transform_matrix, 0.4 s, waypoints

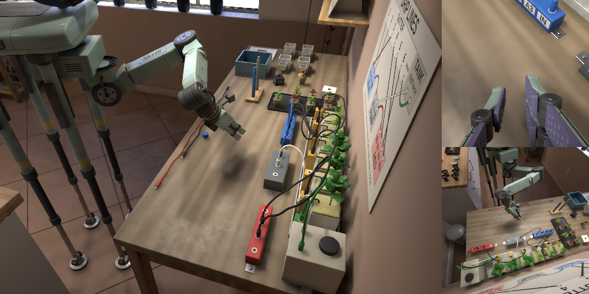R 711 -239 91, 55 32 -77, 53 -85 2, 21. Base. Camera 610 -1104 724, 4 78 -63, 100 -6 -1
matrix: 0.648 0.527 0.550 0.711 0.415 -0.850 0.324 -0.239 0.639 0.018 -0.769 0.091; gripper: 0.021
base: 0.000 0.000 0.000

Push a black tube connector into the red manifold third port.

matrix: 0.623 0.774 0.111 0.587 0.763 -0.633 0.127 -0.236 0.169 0.005 -0.986 0.086
